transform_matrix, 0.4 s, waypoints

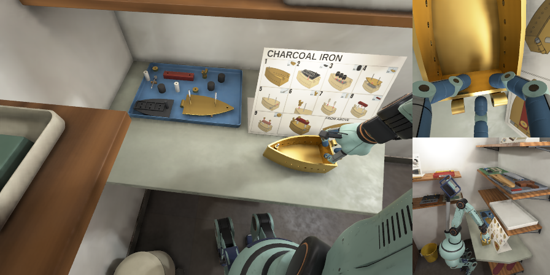R 273 -243 65, 19 -5 -98, 71 -68 17, 29, tips 0 -24 146, 20 9 145, -18 10 146. Base. Head -7 59. Camera 48 202 597, 51 -6 -86, -11 -99 0
matrix: 0.675 0.712 0.193 0.273 0.731 -0.680 -0.048 -0.243 0.098 0.174 -0.980 0.065; gripper: 0.029; thumb: 0.000 -0.024 0.146; index: 0.020 0.009 0.145; middle: -0.018 0.010 0.146
base: 0.000 0.000 0.000
head: -0.114 1.029

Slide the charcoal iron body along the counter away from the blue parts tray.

matrix: 0.675 0.713 0.193 0.272 0.732 -0.680 -0.049 -0.243 0.096 0.174 -0.980 0.065; gripper: 0.031; thumb: 0.000 -0.023 0.146; index: 0.020 0.012 0.146; middle: -0.020 0.011 0.147
